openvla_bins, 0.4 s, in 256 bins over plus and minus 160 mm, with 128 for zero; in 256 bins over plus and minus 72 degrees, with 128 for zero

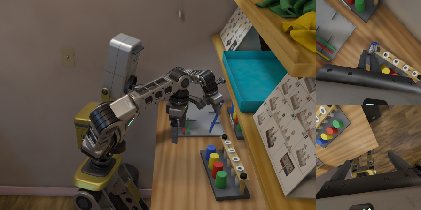R 76 99 1346, 1 89 45, -29 44 -85, 110. L 297 33 1812, 33 76 56, 43 41 -80, 11. Base. Camera 1932, -1 -89 -46

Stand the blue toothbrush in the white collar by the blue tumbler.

128 128 128 128 128 128 255 145 131 83 135 156 119 17 128 128 128
